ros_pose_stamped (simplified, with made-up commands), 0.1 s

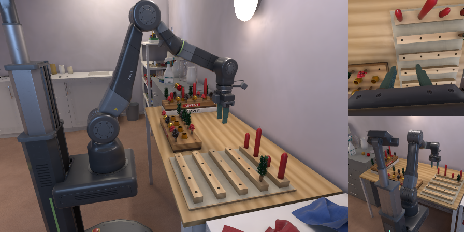R 565 -1 207, 0 1 -100, 1 -100 -1, 46. Base. Camera 163 -826 550, 20 92 -35, 97 -22 -1
pose: {position: {x: 0.5651, y: -0.0015, z: 0.2067}, orientation: {x: -1.000, y: -0.003, z: 0.000, w: 0.003}}
gripper: {position: 0.0463}
base: {forward: 0.0000, left: 0.0000, turn_left: 0.000}

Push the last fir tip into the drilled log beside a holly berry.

pose: {position: {x: 0.5798, y: -0.0547, z: 0.2066}, orientation: {x: -1.000, y: -0.003, z: 0.000, w: 0.001}}
base: {forward: 0.0000, left: 0.0001, turn_left: 0.000}
